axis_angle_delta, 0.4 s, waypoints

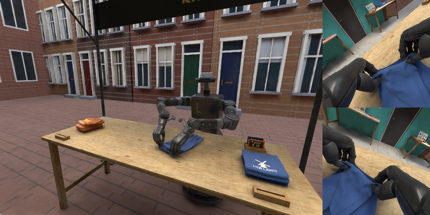R 700 -59 44, 3 25 -97, 100 2 4, 0, tips 18 44 122, 22 58 126, 4 55 124, -12 51 120, -28 54 109. L 717 64 42, -1 -25 -97, -98 21 -4, 0, tips 18 -44 122, 22 -60 126, 4 -58 125, -13 -53 122, -28 -55 109. Base. Camera 1482 567 545, -76 -61 -22, -63 78 0

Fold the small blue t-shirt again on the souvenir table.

right position: -1.9 -0.1 3.4; rotation: -0.09 -1.00 -0.02 2.4; thumb: 0.1 1.7 -0.8; index: -0.1 -1.5 -0.5; middle: 0.0 -0.4 -0.2; ring: 0.0 0.0 0.0; little: 0.0 0.0 0.0
left position: -1.9 0.3 3.4; rotation: -0.18 -0.98 -0.01 2.3; thumb: -0.2 -0.5 -0.1; index: -0.1 0.8 -0.3; middle: 0.0 0.4 -0.2; ring: 0.1 0.1 0.0; little: 0.0 0.0 0.0
base: 0.0 0.0 0.0
